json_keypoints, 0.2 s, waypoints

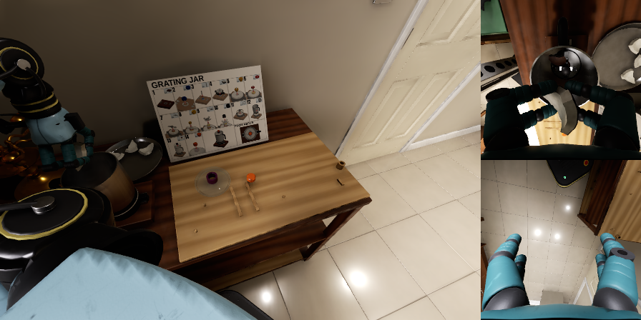R 365 -298 441, 0 0 -100, 48 88 0, 112, tips 19 -66 131, 19 66 131, -19 66 131, -19 -66 131. L 159 512 236, -10 -4 -99, 68 73 -9, 8, tips 19 12 109, 19 -12 109, -19 -12 109, -19 11 109. Base. Head 33 49. Camera 117 43 577, 55 36 -75, 54 -84 0
{"right": {"points": [364.2, -297.9, 561.5, 332.9, -355.9, 441.5, 396.2, -240.4, 441.5], "thumb": [18.6, -65.9, 131.2], "index": [18.6, 65.7, 131.2], "middle": [-18.6, 65.8, 131.2], "ring": [-18.6, -65.7, 131.2]}, "left": {"points": [170.6, 516.8, 355.7, 168.6, 522.4, 235.1, 149.6, 502.2, 237.7], "thumb": [18.6, 12.2, 109.2], "index": [18.6, -11.9, 108.9], "middle": [-18.6, -11.9, 108.7], "ring": [-18.6, 11.2, 109.0]}, "base": [0.0, 0.0, 0.000], "head": [0.573, 0.851]}

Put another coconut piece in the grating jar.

{"right": {"points": [364.2, -297.7, 561.4, 333.0, -355.8, 441.5, 396.3, -240.3, 441.4], "middle": [-18.6, 65.7, 131.2]}, "left": {"points": [168.0, 515.0, 334.4, 171.2, 526.1, 213.0, 141.8, 494.9, 217.0], "thumb": [18.6, 22.2, 112.2], "index": [18.6, -22.9, 111.9], "middle": [-18.6, -22.9, 111.7], "ring": [-18.6, 22.2, 112.0]}, "base": [0.0, 0.1, 0.000]}
